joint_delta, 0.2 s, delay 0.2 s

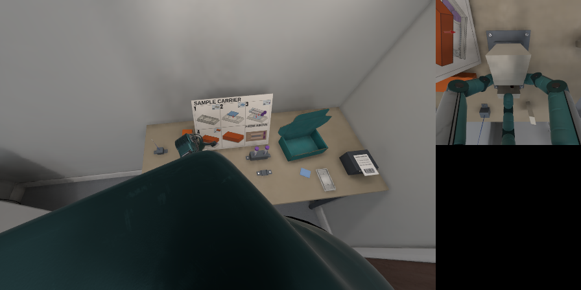R joints -88 22 68 -26 -62 -124, 126 477 874, -10 4 -99, -76 -65 5, 43, tips 0 -35 152, 31 18 152, -17 10 148. Torso joints 812. Base. Head 64 60. Camera 59 60 1690, 22 45 -87, 90 -44 0

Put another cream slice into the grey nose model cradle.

R501498501500500499504t500497500i502501500m497502500 B500500500
